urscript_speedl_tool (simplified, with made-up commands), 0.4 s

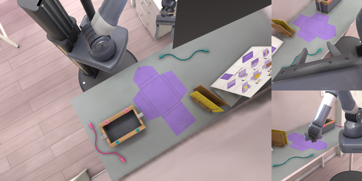R 151 963 465, -6 66 -75, -100 0 8, 70. Camera 1142, -1 99 17, 100 1 0

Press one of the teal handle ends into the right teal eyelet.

speedl(in_tool([-0.038, -0.023, 0.066, -0.53, -0.01, 0.48]), a=5)
rq_move(93)
